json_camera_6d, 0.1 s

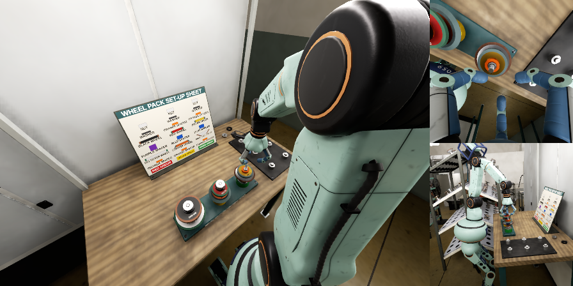R 162 73 642, 0 72 70, 80 -42 43, 51, tips 0 -33 134, 29 17 134, -29 17 134. Base. Head -36 44. Camera 1536, 0 -72 -69
{"arm": {"position": [0.162, 0.073, 0.642], "rotation": [-0.602, -0.555, 0.574, 0.798, -0.422, 0.430], "gripper": 0.051, "thumb": [0.000, -0.033, 0.134], "index": [0.029, 0.017, 0.134], "middle": [-0.029, 0.017, 0.134]}, "base": [0.000, 0.000, 0.000], "head": [-0.636, 0.765]}

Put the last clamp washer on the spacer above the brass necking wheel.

{"arm": {"position": [0.162, 0.073, 0.642], "rotation": [-0.602, -0.555, 0.573, 0.798, -0.422, 0.430], "gripper": 0.051, "thumb": [0.000, -0.033, 0.134], "index": [0.030, 0.017, 0.134], "middle": [-0.030, 0.016, 0.134]}, "base": [0.002, -0.020, 0.000], "head": [-0.636, 0.765]}
